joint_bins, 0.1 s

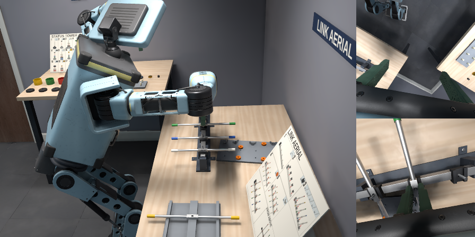R joints 124 30 -99 106 92 -83 95, 479 -108 866, 0 0 -100, 34 94 0, 13. L joints 44 117 25 126 135 -102 44, 289 356 1136, 0 0 -100, 0 100 0, 110. Torso joints 365. Base. Camera 37 -1468 1628, 21 86 -46, 96 -27 -7

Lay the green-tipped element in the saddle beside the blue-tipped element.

127 128 128 128 127 128 128 0 128 128 128 128 128 128 128 255 128 128 128 128
